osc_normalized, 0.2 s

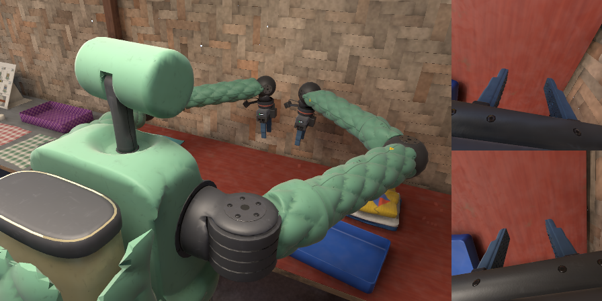R 920 -112 987, 0 8 -100, 100 4 0, 56. L 914 37 988, 1 -9 -100, 100 5 0, 56. Base. Camera -344 -434 1644, 77 41 -49, 47 -88 0

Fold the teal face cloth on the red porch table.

[0.000, -0.005, -0.001, 0.000, 0.000, 0.000, -0.02, 0.000, -0.005, 0.000, 0.000, 0.000, 0.000, -0.02, 0.016, 0.371, -0.003]
